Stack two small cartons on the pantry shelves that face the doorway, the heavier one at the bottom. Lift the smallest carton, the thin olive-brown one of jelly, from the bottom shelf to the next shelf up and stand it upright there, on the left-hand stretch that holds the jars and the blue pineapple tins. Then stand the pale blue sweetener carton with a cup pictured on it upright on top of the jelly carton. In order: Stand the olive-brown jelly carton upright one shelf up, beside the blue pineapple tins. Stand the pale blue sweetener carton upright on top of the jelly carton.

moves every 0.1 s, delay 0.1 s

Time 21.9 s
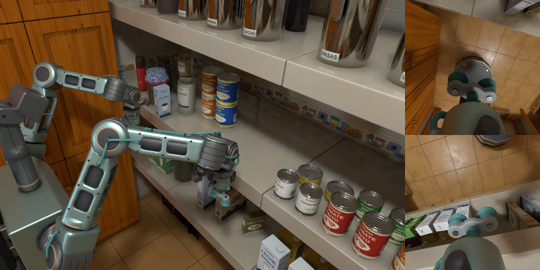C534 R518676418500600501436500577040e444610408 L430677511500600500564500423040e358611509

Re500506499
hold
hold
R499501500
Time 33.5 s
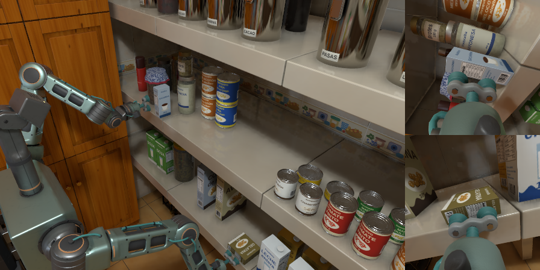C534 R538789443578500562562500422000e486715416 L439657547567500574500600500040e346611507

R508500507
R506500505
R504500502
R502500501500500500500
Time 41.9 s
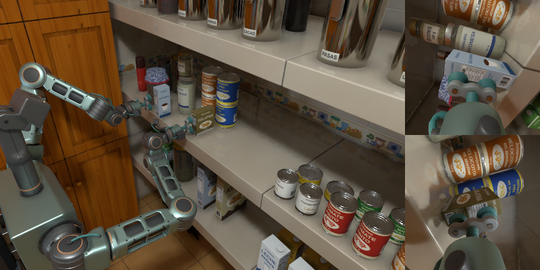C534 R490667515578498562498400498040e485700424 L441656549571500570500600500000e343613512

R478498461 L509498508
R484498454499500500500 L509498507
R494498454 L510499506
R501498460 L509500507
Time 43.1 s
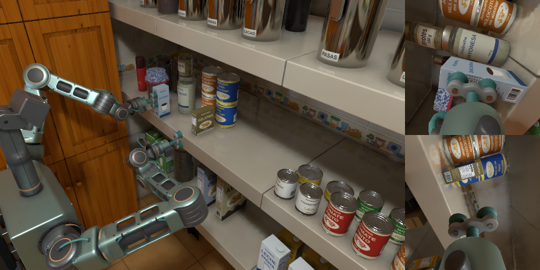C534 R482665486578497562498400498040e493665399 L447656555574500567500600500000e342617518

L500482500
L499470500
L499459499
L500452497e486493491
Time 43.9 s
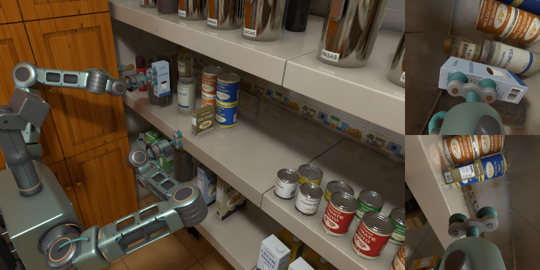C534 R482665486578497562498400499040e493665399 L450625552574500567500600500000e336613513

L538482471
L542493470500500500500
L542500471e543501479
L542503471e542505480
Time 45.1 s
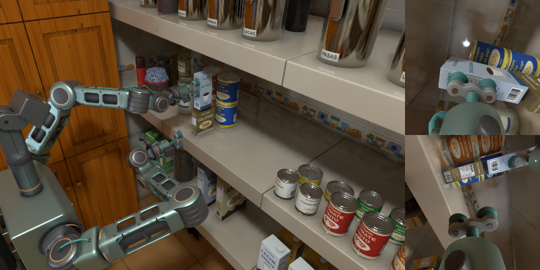C534 R482665486578497562498400498040e493665399 L496625519575499566501600500000e382618485

hold
hold
hold
L500500502
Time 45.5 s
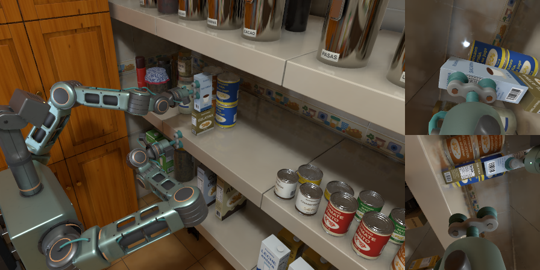C534 R482665486578497562498400498040e493665399 L496626519575500566501600500000e382618485

L499501504
L499502505
L499502504
L499503502
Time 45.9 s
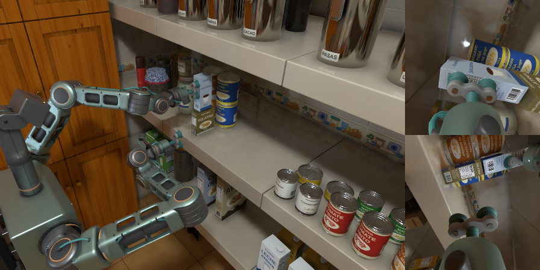C534 R482665486578497562498400498040e493665399 L495626520575499566501600500000e382618486

L500504500
L500505500
L500505500e501502504
L500500500
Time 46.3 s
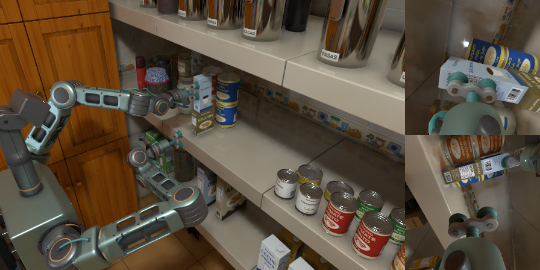C534 R482665486578497562498400498040e493665399 L495628520575499566501600500000e382618487

hold
hold
hold
hold
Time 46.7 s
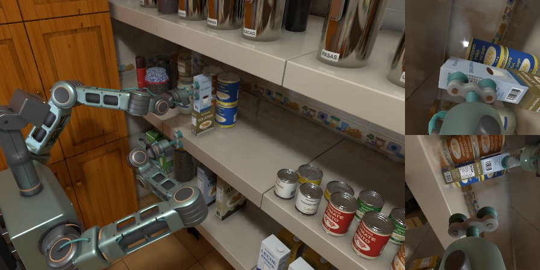C534 R482665486578497562498400498040e493665399 L495628520575499566501600500000e382619487

hold
L500500501500500500530
hold
hold
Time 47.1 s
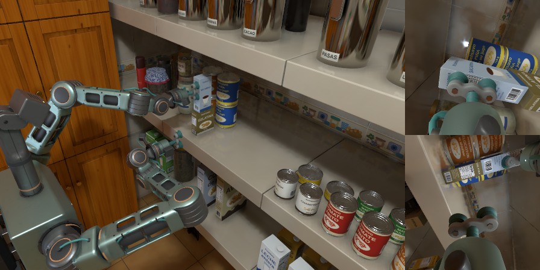C534 R482665486578497562498400498040e493665399 L495628520575500566500600500000e382619487

hold
L500500499
L495500495
L488500489
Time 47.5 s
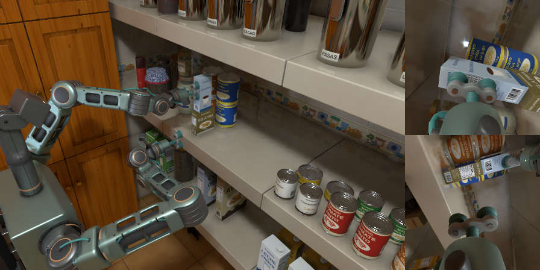C534 R482665486578497562498400498040e493665399 L495628520575500566501600500040e382619487

L478499481
L469499474
L466499471
L468499472
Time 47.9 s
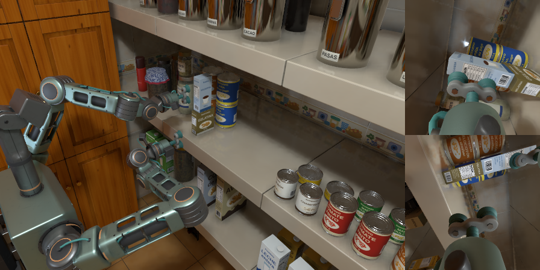C534 R482665486578497562498400498040e493665399 L484628511575499566501600500040e375614484

L476500479
L484500486e491495497
L492500493e497499502
hold
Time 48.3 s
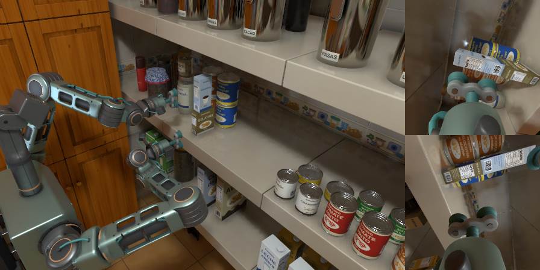C534 R482665486578497562498400498040e493665399 L475628503575499566501600500040e368609481

hold
hold
hold
hold
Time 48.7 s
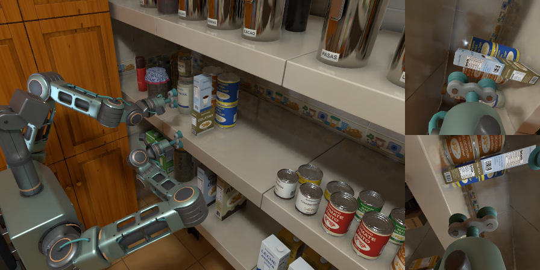C534 R482665486578497562498400498040e493665399 L475628502575499566501600500040e367609481

hold
hold
hold
hold
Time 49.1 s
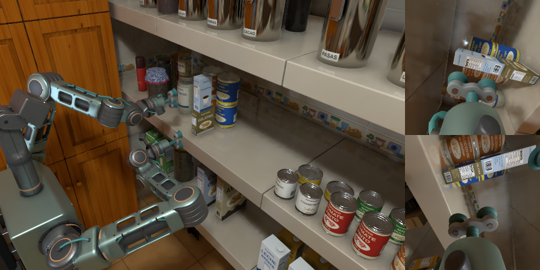C534 R482665486578497562498400498040e493665399 L475628503575499566501600500040e367609481

hold
hold
hold
hold
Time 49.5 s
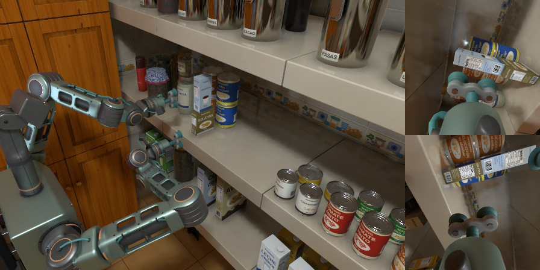C534 R482665486578497562498400498040e493665399 L475628503575499566501600500040e367609481

hold
hold
hold
hold
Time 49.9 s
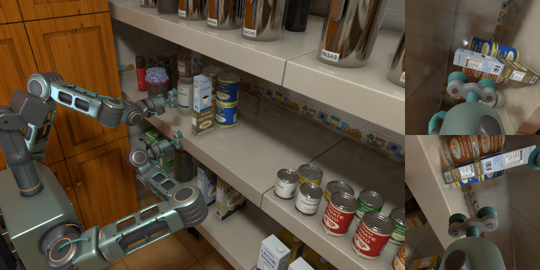C534 R482665486578497562498400498040e493665399 L475628503575499566501600500040e367609481

done
